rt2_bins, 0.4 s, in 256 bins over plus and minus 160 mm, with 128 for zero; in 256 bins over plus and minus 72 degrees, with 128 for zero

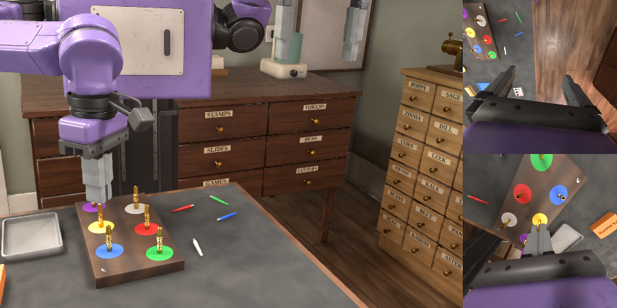R 536 -78 877, 0 0 -100, 83 -55 0, 4. L 550 237 1091, 0 0 -100, 0 100 0, 94. Camera 1166 -35 1179, -91 23 -36, 22 97 5

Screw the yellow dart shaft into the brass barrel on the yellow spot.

0 128 127 128 128 128 40 255 128 128 128 128 128 128 0
